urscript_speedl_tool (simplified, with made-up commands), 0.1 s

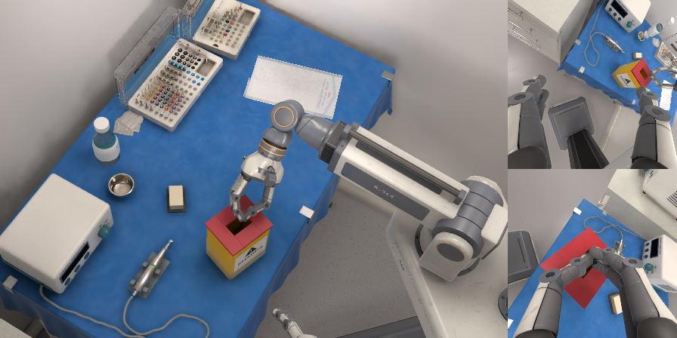R 78 1471 704, -35 69 -64, -92 -39 8, 0, tips 0 -7 145, 12 3 144, -12 7 147. L 130 1332 354, -43 84 34, 6 -35 94, 126, tips 0 75 145, 12 -74 147, -12 -74 147. Camera 1682, 6 87 49, 100 -7 0

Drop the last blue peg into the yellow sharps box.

right: speedl(in_tool([-0.004, -0.006, 0.034, 0.00, 0.04, -0.02]), a=5)
right: rq_move(255)
right: set_thumb([0.000, 0.000, 0.000])
right: set_index([0.000, 0.000, 0.000])
right: set_middle([0.000, 0.000, 0.000])
left: speedl(in_tool([0.000, 0.000, 0.000, 0.00, 0.00, 0.00]), a=5)
left: rq_move(0)
left: set_thumb([0.000, 0.000, 0.000])
left: set_index([0.000, 0.000, 0.000])
left: set_middle([0.000, 0.000, 0.000])
